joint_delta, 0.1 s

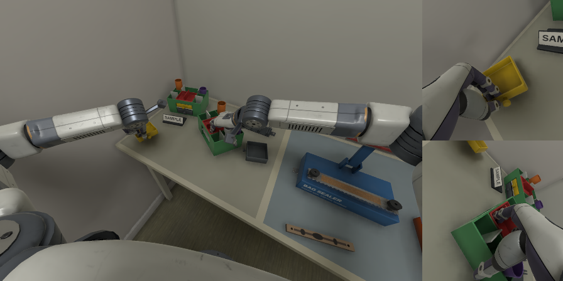R joints 94 21 -103 100 66 -44 26, 540 69 88, 17 -3 -99, 45 89 4, 96, tips 15 -10 124, 23 104 125, 6 104 125, -10 40 66, -22 39 60. L joints 67 73 -78 120 43 -95 105, 484 405 63, 2 1 -100, -54 -84 -2, 0, tips 14 -39 124, 24 -52 126, 6 -53 125, -10 -42 57, -22 -42 51. Torso joints 627. Base. Head 14 49. Camera 124 18 536, 64 16 -75, 24 -97 0

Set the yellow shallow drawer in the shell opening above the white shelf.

R499491492486519490486488t500500500i501498501m501493501r500500500l500500500 L488524496536463629361501t502486494i497507497m499506497r499499499l500500500 B500500500 E500500
